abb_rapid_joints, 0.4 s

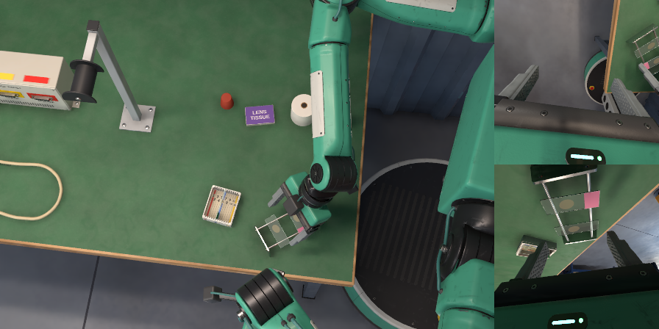R joints 96 -6 -103 105 -117 64 -106, 431 236 77, 34 36 -87, -73 68 0, 88. L joints 3 102 8 124 106 -92 35, 404 448 209, 0 0 -100, 0 -100 0, 110. Torso joints 552. Camera 358 571 1403, 14 -31 -94, -94 -33 -3
T_ROB_R: MoveAbsJ [96.4,-6.5,-102.8,104.9,-117.0,64.1,-106.2], vmax, fine, tool0;
T_ROB_R: g_MoveTo 88.0;
T_ROB_L: MoveAbsJ [2.6,102.4,8.3,123.8,106.3,-91.9,34.7], vmax, fine, tool0;
T_ROB_L: g_MoveTo 110.0;
Set_torso [552.1];

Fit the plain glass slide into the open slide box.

T_ROB_R: MoveAbsJ [95.8,-6.6,-103.3,104.7,-117.8,63.7,-106.0], vmax, fine, tool0;
